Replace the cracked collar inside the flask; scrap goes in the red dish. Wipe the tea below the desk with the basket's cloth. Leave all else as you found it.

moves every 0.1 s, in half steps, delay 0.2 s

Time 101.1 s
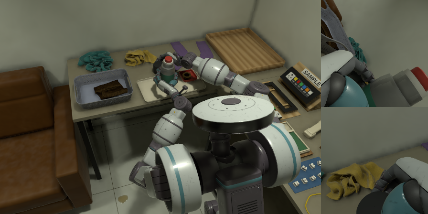C547 R502760589423564496494500600064t522516653i530599654m505602654e637733495 L516743546513499599599501487077t526490654i530392655m506392654e484803407

Rt504550486 Lt496451489
hold
hold
hold
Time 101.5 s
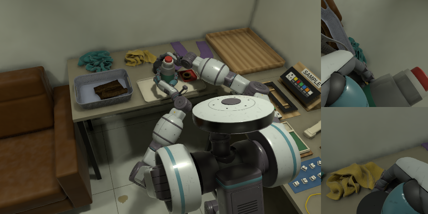C547 R502760589423564496494500600064t522516653i530598654m506602654e637733495 L516743546513499599599501487077t526490654i530392655m506392654e484803407

hold
hold
R500500500
hold
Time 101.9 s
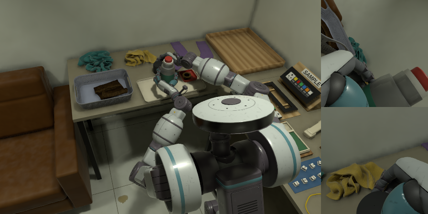C547 R502760589423564496494500600064t522516653i530598654m506602654e637733495 L516743546513499599599501487077t526490654i530392655m506392654e484803407

hold
hold
R500478500
R500452500500502500500
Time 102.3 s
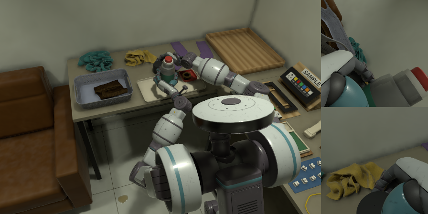C547 R502760589423564496494500600064t522516653i530598654m506602654e637733495 L516743546513499599599501487077t526490654i530392655m506392654e484803407

R500418498500504498500e505458511
R498400496500506498500e505448511
R501388492500508500500e505446511
R503388488500508500500e505448509
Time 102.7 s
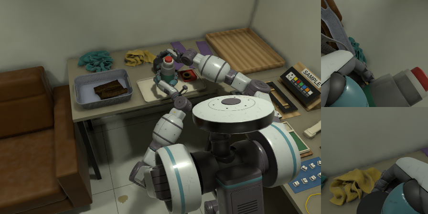C547 R502748589423564497496500600064t521516653i530598654m506602654e638726496 L516743546513499599599501487077t526490654i530392655m506392654e484804407

R506388485500508500500e507448507
R509388477500508498500e510446505
R512394467498508498500e514450501
R515400455498508500500e522452498
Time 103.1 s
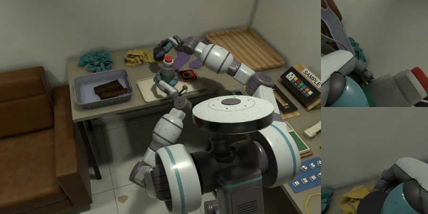C547 R503724586423564502503500600064t521516653i530598654m506602654e640715498 L516743546513499599599501487077t526490654i530392655m506392654e484803407

R521414438500508500500
R526434422500508500500
R532458409500508500500e552482487
R535476401500508498500e556486484
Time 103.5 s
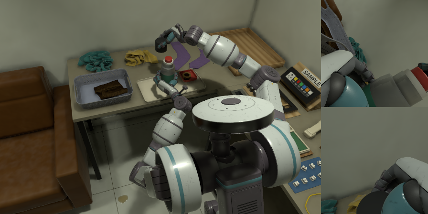C547 R508702573424564508510500599064t521516653i530598654m506602654e646707497 L516743546513499599599501487077t526490654i530392655m505392654e484803407

R535488401498506498500e552492483
R529500413498504500500e544498485
R520520444498502500500
R509538473
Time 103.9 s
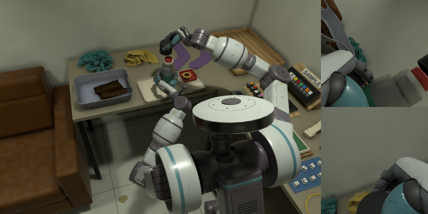C547 R515698555424564513516500599064t521516653i530598654m506602654e657705493 L516743546513499599599501487077t525490654i530392655m505392654e484803407

R501550492498500498500
R500554500
R500554502e511524495
R500550500e509520495
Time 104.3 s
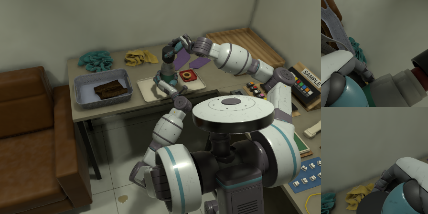C547 R517706549425565513517500598064t521516653i530598654m506602654e660710492 L516743546513499599599501487077t525490654i530392655m505392654e484803407

R500540500e504518496
R500546502e504518496
R497554506
R497560508
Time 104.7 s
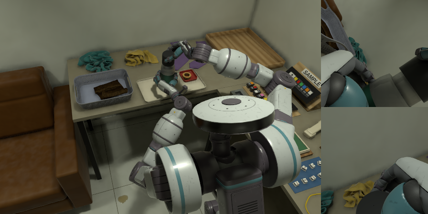C547 R517711548424564515517497599064t522515653i532598654m507602654e661713491 L516742545513499599599501487077t525489654i530392655m505392654e484803407

R495554508
R498530500
R496530500
R494528501
